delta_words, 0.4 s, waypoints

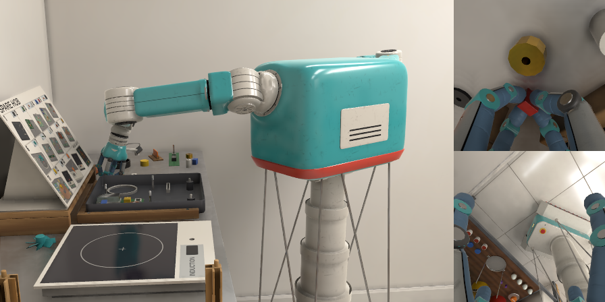R 316 369 1892, 0 100 -1, 24 -1 -97, 126, tips 0 -73 123, 72 0 123, 0 72 123, -72 0 123. L -394 477 1577, -30 95 2, 95 30 -9, 8, tips 0 10 123, 14 0 124, 0 -12 123, -13 0 123. Base. Camera 1296, 0 24 97, 100 0 0

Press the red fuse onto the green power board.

L right 1 up 3 away 7 cw 8 close 8t500494497i488500494m500511495r512500494 B500500500
